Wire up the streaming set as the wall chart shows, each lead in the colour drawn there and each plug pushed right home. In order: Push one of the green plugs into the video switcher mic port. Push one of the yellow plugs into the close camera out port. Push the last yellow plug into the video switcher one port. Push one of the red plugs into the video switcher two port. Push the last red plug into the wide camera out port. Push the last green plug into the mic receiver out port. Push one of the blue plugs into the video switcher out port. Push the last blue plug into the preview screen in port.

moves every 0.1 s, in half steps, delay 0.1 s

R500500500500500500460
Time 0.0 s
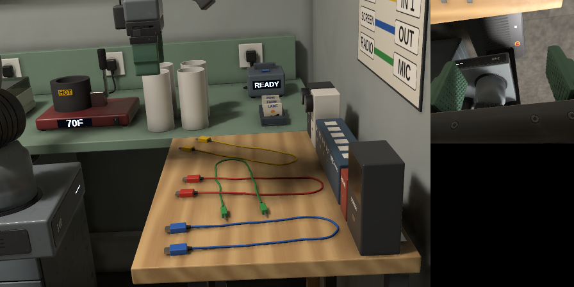C519 R470541472500600500504500400094e389488496

R502502500500506498460
R506504501501518494460
R519518505499534486460
R536538507496552478460
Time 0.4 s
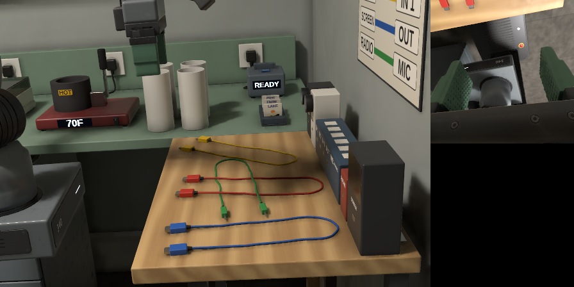C519 R472543472505600499490500401072e388488496

R553556510493562475460
R563568512492562477460
R570574513490556479465
R572578513488552480500
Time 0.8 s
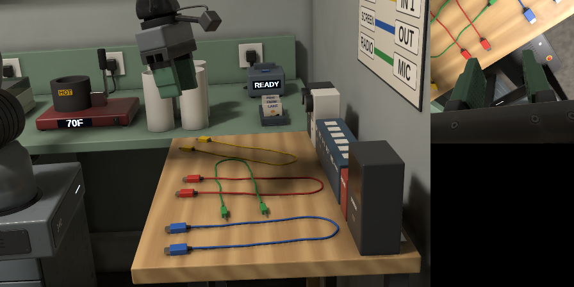C519 R487559475520597485443499418031e394489495

R567578512488550482500
R565576512487548484500
R565576510485548487500
R563578510484548489500
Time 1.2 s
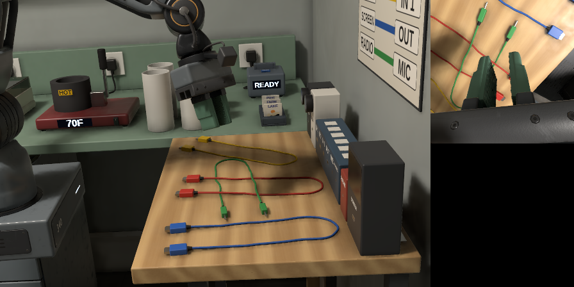C519 R501576478521592467417500444019e411493496

R561578509482548489500
R558582505480552490500
R549576501480552492500
R536566499481548495500
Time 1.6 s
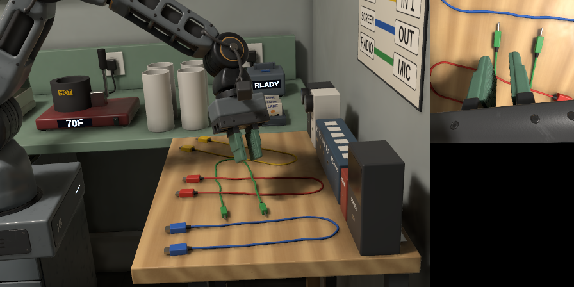C519 R511591478513586450403500475019e432505499

R524550496485534497500
R511534494493516497500
R503518495498504498500
hold
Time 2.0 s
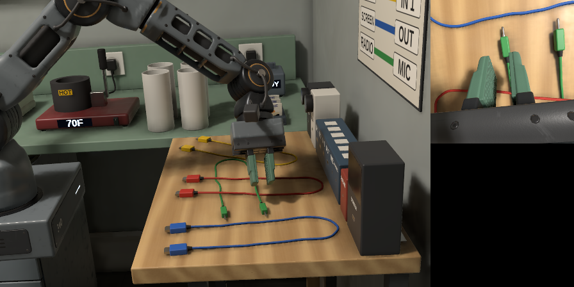C519 R515599478505582443400500491019e441512500

hold
hold
R498506488
R498516478
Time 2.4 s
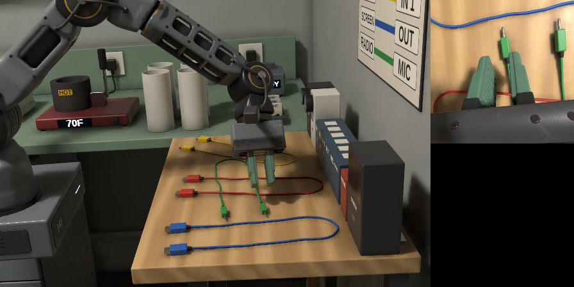C519 R514599477505582443400500491019e441513500

R497528474500498500500
R498536478
R499532486
R499520492
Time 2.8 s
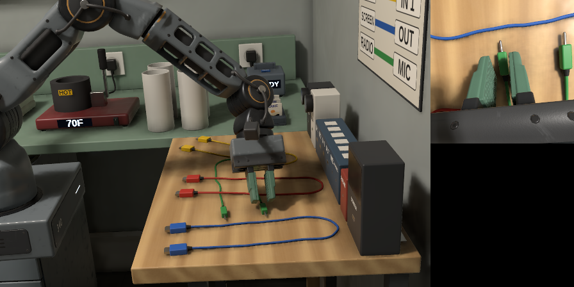C519 R514606472506582443400500490019e443515498

R500510498
hold
hold
R499502504
R498500509
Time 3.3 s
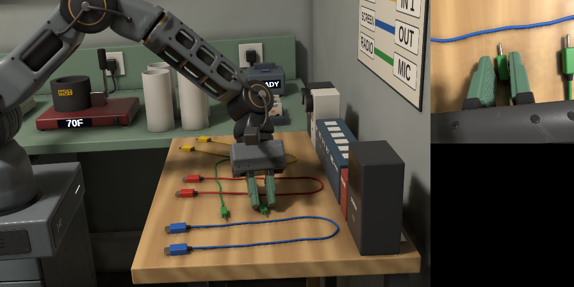C519 R514606472506582443400500490019e443515498

R498500509
R499500506500500502481
hold
hold
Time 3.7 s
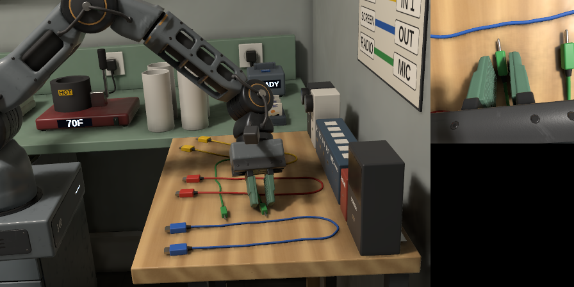C519 R514606473505582443400500490013e443515499

hold
hold
hold
R500496500
R500482500500496500500
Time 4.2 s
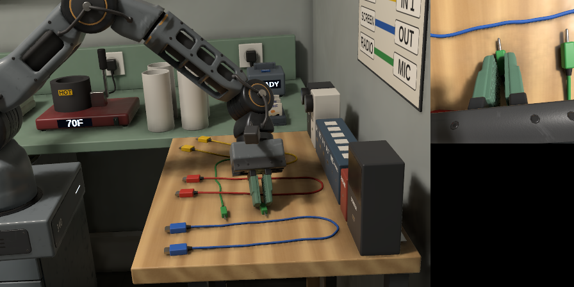C519 R514606473505582443400500490010e443515499

R502466502500488498500
R512450510500460498500
R522440520500432500500
R530444529500418500500
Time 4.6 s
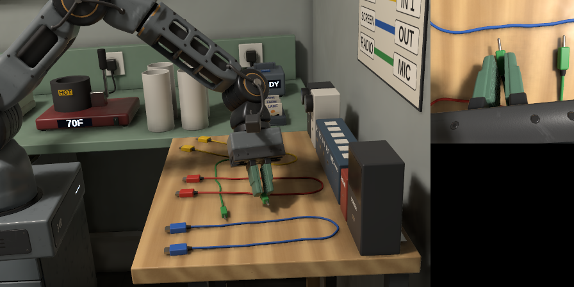C519 R516598475518582445405500469010e436507499

R535458536500414498500
R538470538498414498500
R535476536498420500500
R532482531500432500500
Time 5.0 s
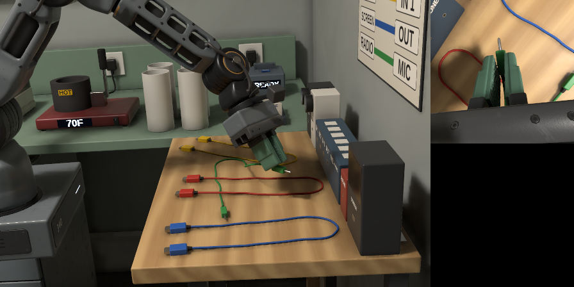C519 R523589483548581466442500418010e429502497

R529488525500442498500
R526492518500452498500
R523494514500458498500
R518496511500466500500
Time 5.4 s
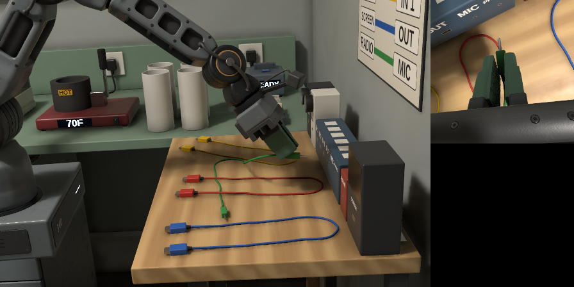C519 R529587488558581488480500402010e429502495

R516498507500476500500
R517500505500484500500
R516500501
R510500500500496500500
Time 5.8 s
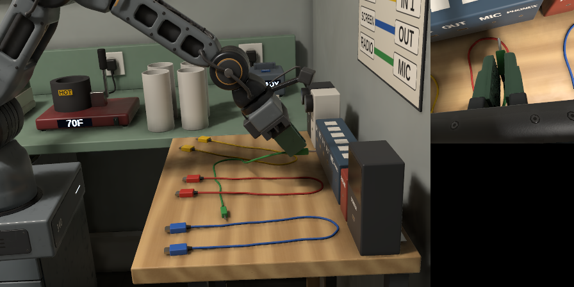C519 R533587489559581498496500400010e431504494

hold
hold
hold
R502516502
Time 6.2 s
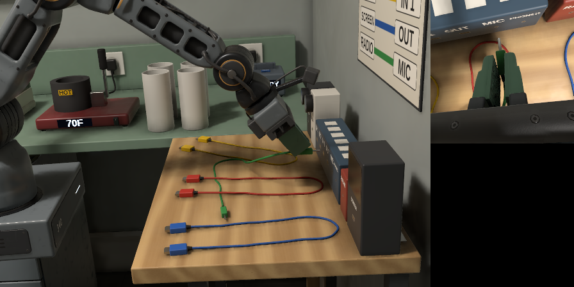C519 R534586489559581499497500400010e431504494

R505532503
R509544504500500498500
R511544506
R513536506500500498500
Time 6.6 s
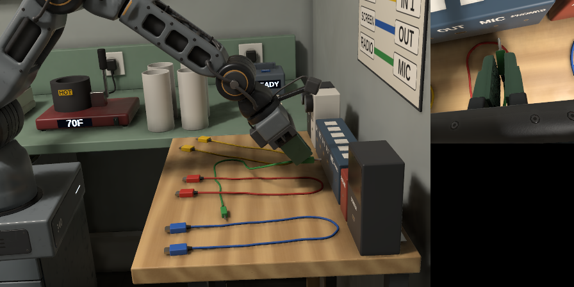C519 R536595490560580498497500400010e436508494

R515524503
R513512502
R512504500
R512500500
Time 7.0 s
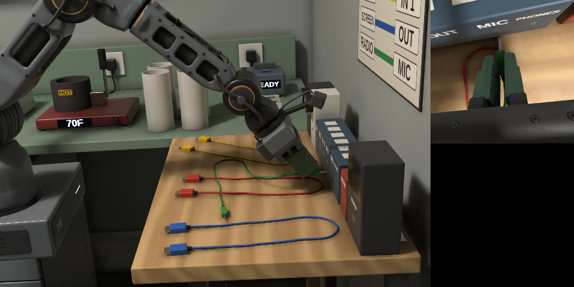C519 R539598491560580498497500400010e439511494

R514498499
R514500499
R514500499
R514500499
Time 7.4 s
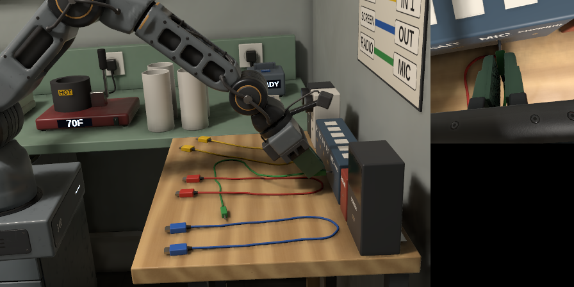C519 R541598491560580498497500400010e441512494

R518500499
R518500499
R522500498
R518500499
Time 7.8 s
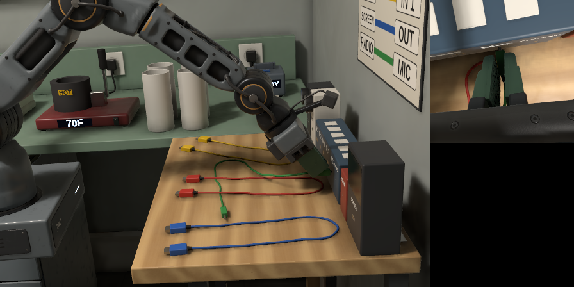C519 R543598490559580498497500400010e442514494

hold
hold
R506500499
R498500500
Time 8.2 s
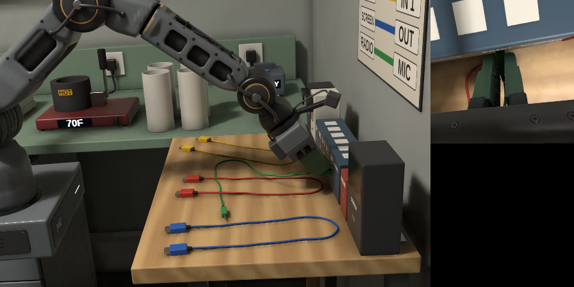C519 R543598490559581498497500400010e442514494

hold
R498500500
hold
hold
R498500500500500500510
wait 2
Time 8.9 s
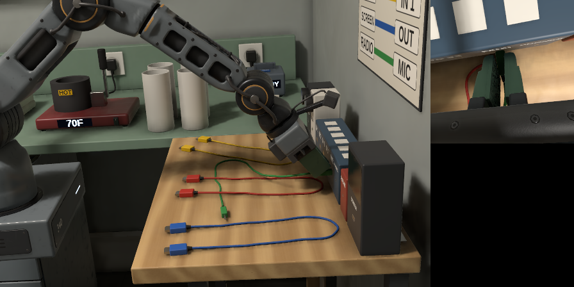C519 R543598490560580498497500400010e442513494

hold
hold
hold
R494492499
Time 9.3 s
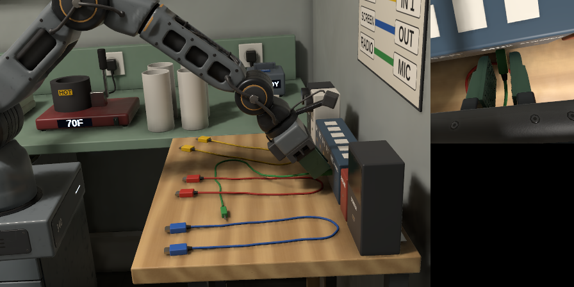C519 R543598491560580498497500400020e441513494

R482480501
R471472510500494500500
R462470524500486500500
R459476532500476500508
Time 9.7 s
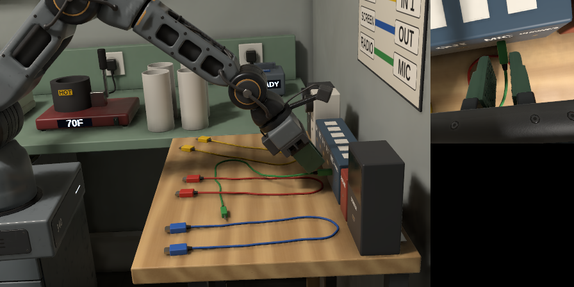C519 R539594492560580500500500400020e436508494

R464482535500468502500
R466488537500460502500
R462490546500450500500
R454490558498440500500
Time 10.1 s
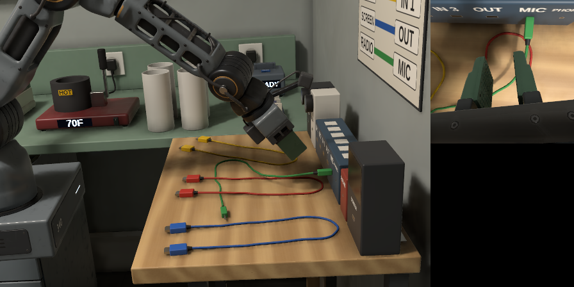C519 R530590500558580516526500404028e430503495

R446492569498430500500
R438494579500422502500
R434498584500418502500
R434500584500416500500
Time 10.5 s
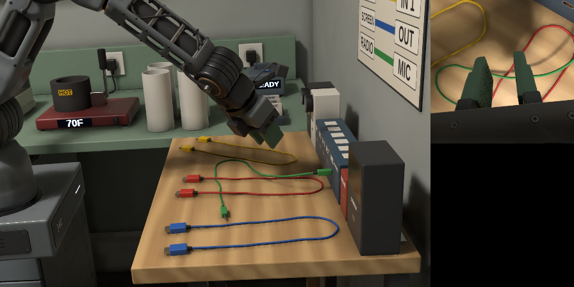C519 R516588518538581546577500436028e427501496

R432502584498414500500
R434504580498416500500
R435508577498416502500
R436510573498412502500
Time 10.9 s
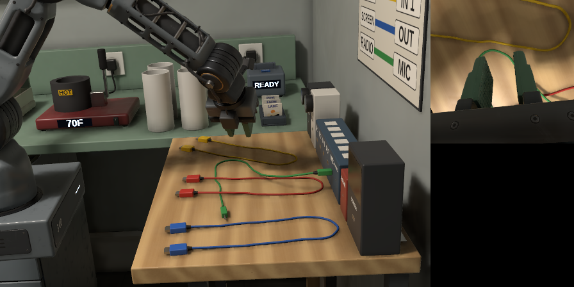C519 R503589534509581558599499486028e429502500

R438514569498412500500
R441516562498412500500
R447516555498412500500
R457518543500420500500
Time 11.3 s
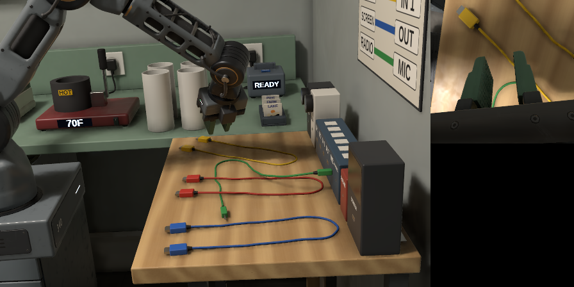C519 R489592548471582549586500551028e435508509

R467520531500432500500
R477520521500452500500
R486520511500476500500
R491514506500492500500
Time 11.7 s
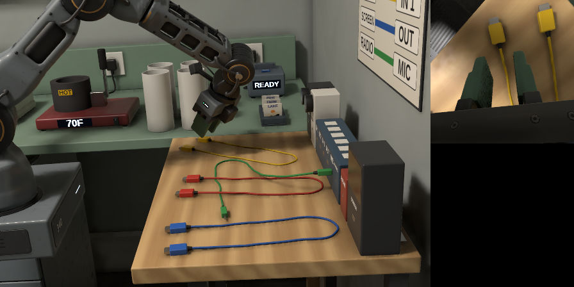C519 R483597554452582531555500584028e438512515

hold
R500502500
hold
hold
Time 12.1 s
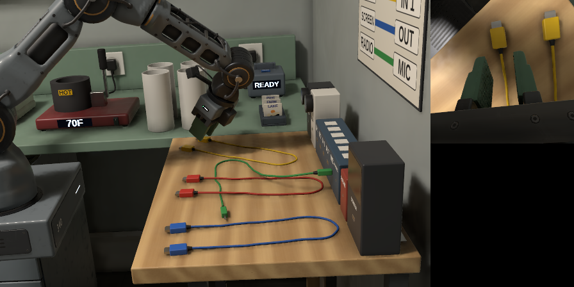C519 R482597555452582531554500584028e438513515

R487506507
R474516511
R470530514
R472542513
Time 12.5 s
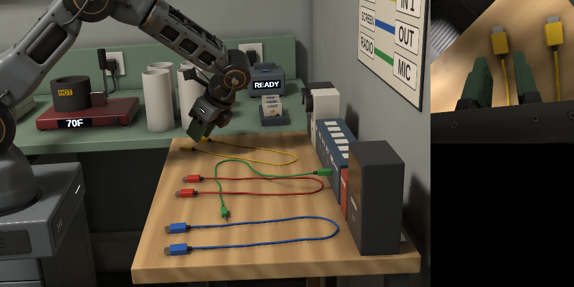C519 R478601557452582531554500584028e437512516

R481538510
R491526504
hold
hold
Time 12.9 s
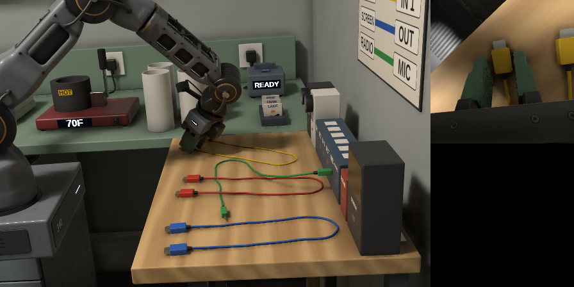C519 R475606558452582531554500584027e438513518

hold
hold
R500500500500498500473
hold
R500500500500500500500
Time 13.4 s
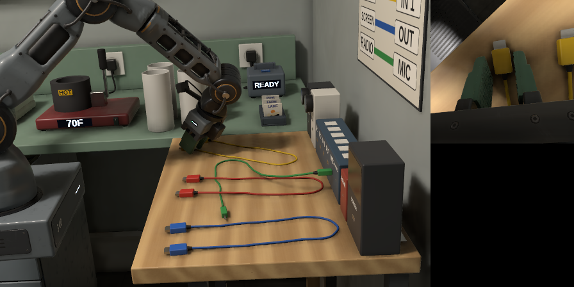C519 R475606558452582531554500584027e438513518

hold
hold
hold
R500498500
R502484500500502500500
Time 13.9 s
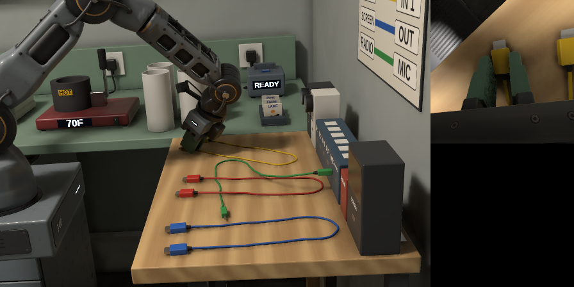C519 R475606558452582531554500584019e438513518

R506466501500512500500
R517454503500540500500
R532450506500568500500
R548456507502584500500
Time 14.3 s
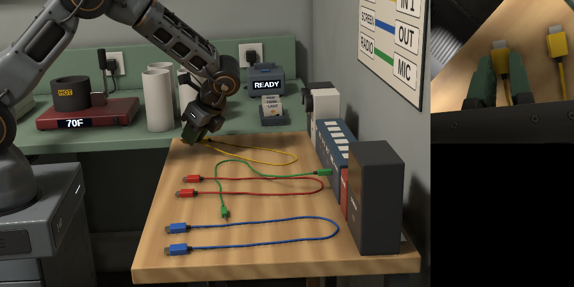C519 R478599559459582540570500571019e433508514

R562464505502592500500
R570472503500592502500
R576476502500592500500
R580480501500590500500
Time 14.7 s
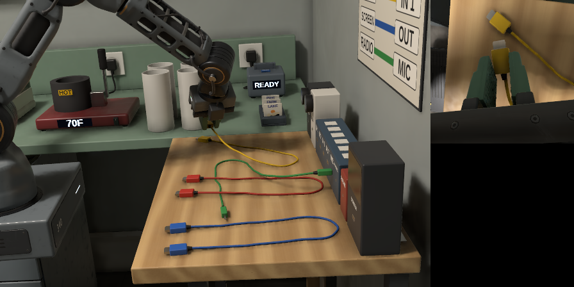C519 R494591560499582558600500502019e428503510

R579484499502590500500
R577488500500586498500
R573492498500580498500
R564494496500570498500
